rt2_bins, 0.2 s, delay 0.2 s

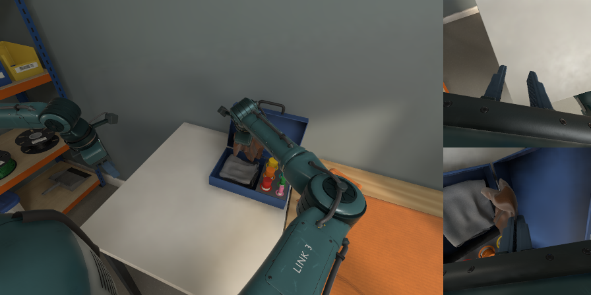R 686 -133 154, 61 -1 -79, 79 -1 61, 2. L 388 200 138, 23 -13 -97, -51 -86 -1, 35. Base. Camera 78 -235 605, 73 24 -64, 35 -93 5

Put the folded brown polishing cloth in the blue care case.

0 121 129 118 128 128 128 253 128 128 128 128 128 128 174 128 128 128
